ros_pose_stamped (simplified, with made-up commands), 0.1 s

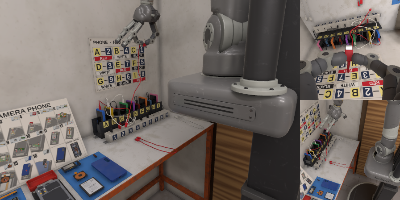R 532 -129 1286, 25 -6 -97, 26 97 0, 8, tips 0 -18 159, 30 120 161, 0 13 161, -30 126 155. Base. Camera -153 535 1267, 68 -68 -27, -72 -70 -4
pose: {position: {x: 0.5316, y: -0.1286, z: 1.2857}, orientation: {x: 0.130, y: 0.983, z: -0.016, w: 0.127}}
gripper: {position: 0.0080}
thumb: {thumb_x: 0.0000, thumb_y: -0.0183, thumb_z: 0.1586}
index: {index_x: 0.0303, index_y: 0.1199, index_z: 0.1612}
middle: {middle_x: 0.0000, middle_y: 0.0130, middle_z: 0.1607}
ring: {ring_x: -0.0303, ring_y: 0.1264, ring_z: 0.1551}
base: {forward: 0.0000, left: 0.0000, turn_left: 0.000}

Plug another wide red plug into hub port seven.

pose: {position: {x: 0.5387, y: -0.1540, z: 1.2817}, orientation: {x: 0.152, y: 0.979, z: -0.023, w: 0.135}}
gripper: {position: 0.0000}
thumb: {thumb_x: 0.0000, thumb_y: -0.0037, thumb_z: 0.1500}
index: {index_x: 0.0303, index_y: 0.1250, index_z: 0.1558}
middle: {middle_x: 0.0000, middle_y: -0.0093, middle_z: 0.1460}
